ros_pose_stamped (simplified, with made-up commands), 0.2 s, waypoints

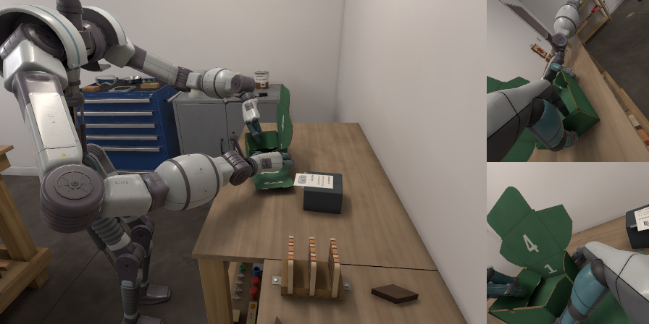R 669 -83 41, 2 88 -47, 100 -2 0, 119, tips 21 -20 147, 30 139 147, 6 138 150. L 645 92 57, 29 -8 -95, -6 99 -10, 21, tips 22 -28 153, 23 -86 154, 9 -54 85. Base. Camera 585 -1106 559, -1 89 -45, 100 -2 -6
right_pose: {position: {x: 0.6687, y: -0.0832, z: 0.0415}, orientation: {x: -0.611, y: -0.600, z: -0.368, w: 0.361}}
right_gripper: {position: 0.1190}
right_thumb: {thumb_x: 0.0212, thumb_y: -0.0204, thumb_z: 0.1471}
right_index: {index_x: 0.0302, index_y: 0.1395, index_z: 0.1467}
right_middle: {middle_x: 0.0058, middle_y: 0.1385, middle_z: 0.1503}
left_pose: {position: {x: 0.6448, y: 0.0921, z: 0.0574}, orientation: {x: -0.035, y: 0.988, z: -0.045, w: 0.146}}
left_gripper: {position: 0.0214}
left_thumb: {thumb_x: 0.0219, thumb_y: -0.0283, thumb_z: 0.1533}
left_index: {index_x: 0.0226, index_y: -0.0861, index_z: 0.1537}
left_middle: {middle_x: 0.0088, middle_y: -0.0543, middle_z: 0.0853}
base: {forward: 0.0000, left: 0.0000, turn_left: 0.000}

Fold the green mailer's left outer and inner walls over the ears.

right_pose: {position: {x: 0.6694, y: -0.0839, z: 0.0394}, orientation: {x: -0.611, y: -0.600, z: -0.368, w: 0.362}}
right_gripper: {position: 0.1189}
right_thumb: {thumb_x: 0.0222, thumb_y: -0.0183, thumb_z: 0.1479}
right_index: {index_x: 0.0301, index_y: 0.1360, index_z: 0.1485}
right_middle: {middle_x: 0.0064, middle_y: 0.1383, middle_z: 0.1508}
left_pose: {position: {x: 0.6433, y: 0.0913, z: 0.0531}, orientation: {x: -0.023, y: 0.989, z: 0.028, w: 0.142}}
left_gripper: {position: 0.0200}
left_thumb: {thumb_x: 0.0219, thumb_y: -0.0284, thumb_z: 0.1533}
left_index: {index_x: 0.0236, index_y: -0.0846, index_z: 0.1537}
left_middle: {middle_x: 0.0088, middle_y: -0.0543, middle_z: 0.0855}
base: {forward: -0.0001, left: 0.0001, turn_left: 0.000}
